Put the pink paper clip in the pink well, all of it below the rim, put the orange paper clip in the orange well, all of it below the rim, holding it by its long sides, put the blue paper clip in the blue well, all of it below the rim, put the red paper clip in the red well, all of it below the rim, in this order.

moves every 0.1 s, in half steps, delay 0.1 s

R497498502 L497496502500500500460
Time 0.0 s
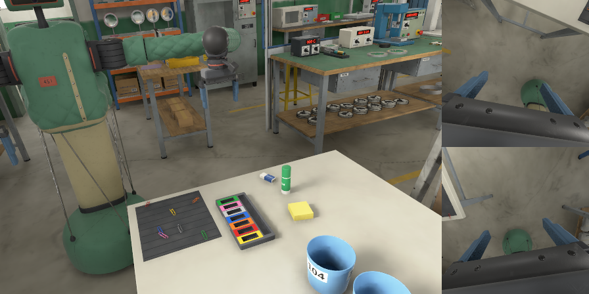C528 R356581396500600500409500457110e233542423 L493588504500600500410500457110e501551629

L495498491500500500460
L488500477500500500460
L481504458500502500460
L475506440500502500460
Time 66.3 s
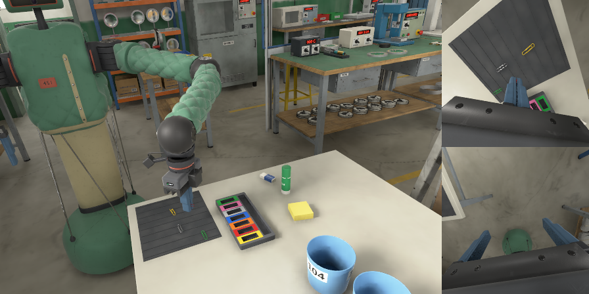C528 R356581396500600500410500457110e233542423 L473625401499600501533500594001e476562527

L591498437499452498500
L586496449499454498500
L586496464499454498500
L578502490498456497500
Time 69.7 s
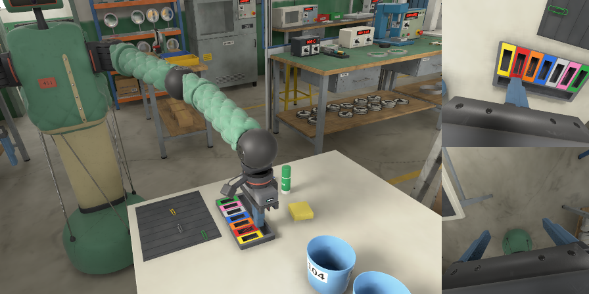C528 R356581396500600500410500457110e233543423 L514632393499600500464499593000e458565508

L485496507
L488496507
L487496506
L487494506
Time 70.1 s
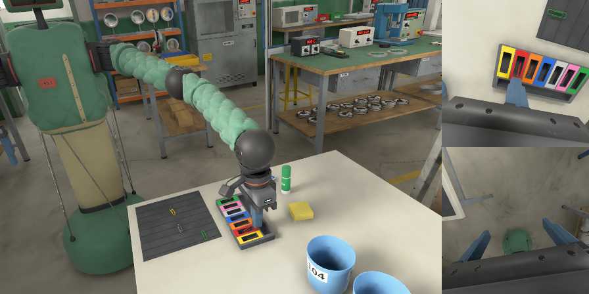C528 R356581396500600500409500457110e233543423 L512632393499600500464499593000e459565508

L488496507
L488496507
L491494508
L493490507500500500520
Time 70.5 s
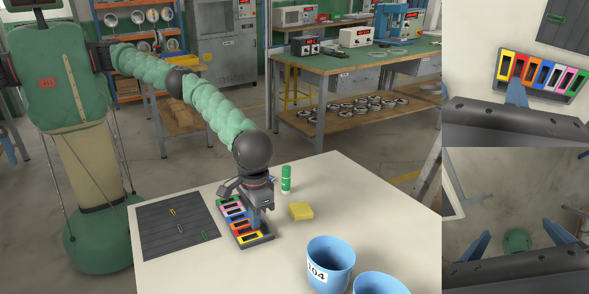C528 R356581396500600500409500457110e233543423 L511632392499600500464499593000e459565509

L493484507
L490482506
L494486509
hold
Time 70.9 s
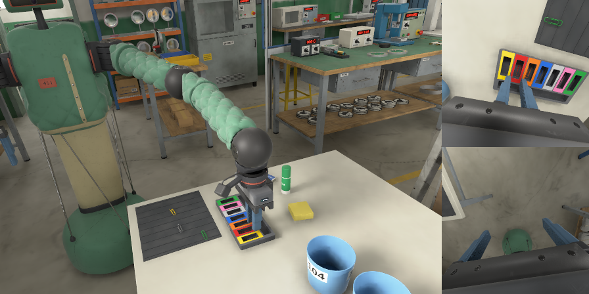C528 R356581396500600500410500457110e233543423 L511630392499600501464499593020e459564508

hold
hold
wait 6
L494478509499500498540
L494458509498500497540e482484485
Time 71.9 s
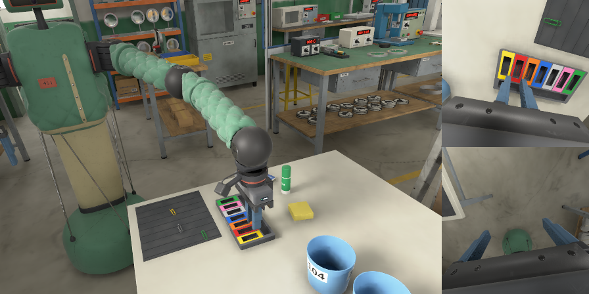C528 R356581396500600500410500457110e233543423 L511629392499600501464499593020e459564509

L496434509496500498540e484470482
Re513508499 L498418508497500499540e473466472
L494398506500500500540
L494392506500500500531
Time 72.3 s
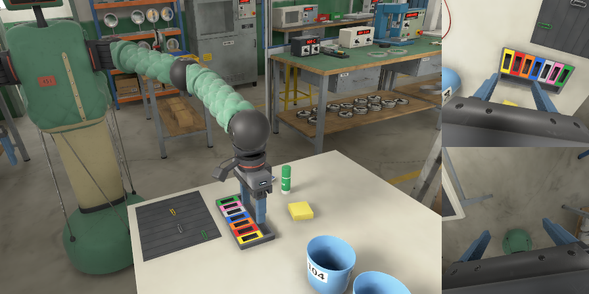C528 R356581397500600500409500458110e233543423 L510616392501600499464501593090e463556512

L491380515
L487396532501500502500
L480432552e529478532
L470468563
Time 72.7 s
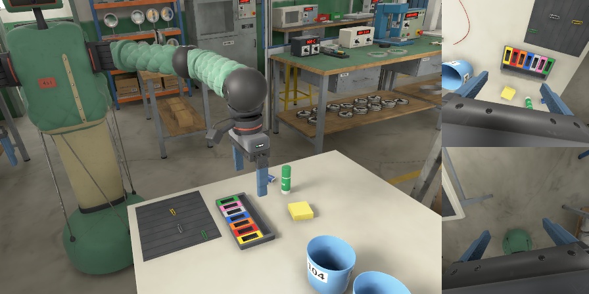C528 R356581396500600500410500457110e233543423 L508594396501600499464501593110e471546520

L476502560
L482510539
L489512516
R497500499
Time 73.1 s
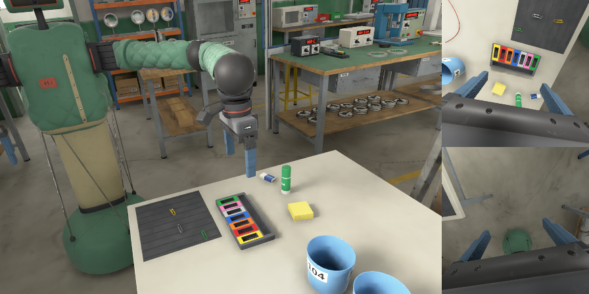C528 R356581397500600500409500458110e233543423 L504593405501600499465501593110e478547530

hold
hold
R498496504
L498496504
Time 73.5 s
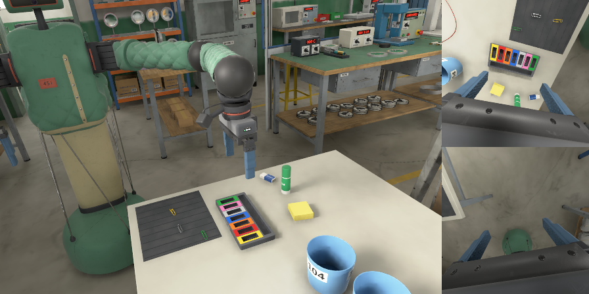C528 R356581396500600500410500457110e233543423 L504594406500600500464500593110e479548531

hold
hold
R498496501
hold
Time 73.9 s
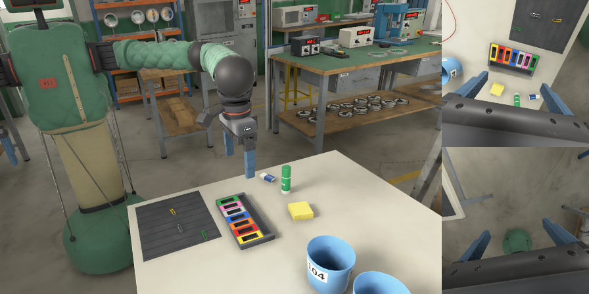C528 R356581396500600500409500457110e233543423 L504594406500600500464500593110e479548531

hold
hold
hold
hold
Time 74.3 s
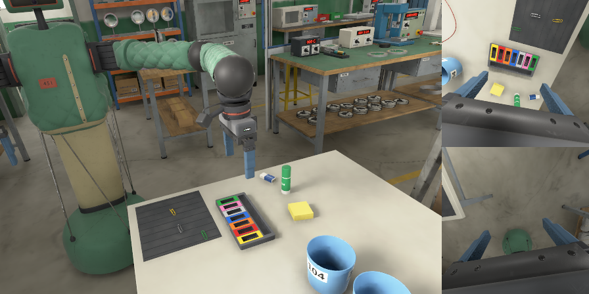C528 R356581396500600500409500457110e233543423 L504594406500600500464500593110e479548531

L497496502
hold
hold
hold
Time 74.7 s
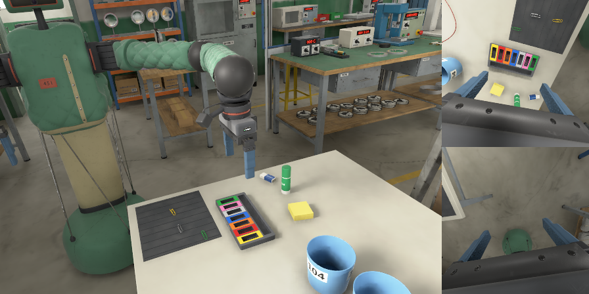C528 R356581396500600500409500457110e233543423 L504594406500600500464500593110e479548531

done
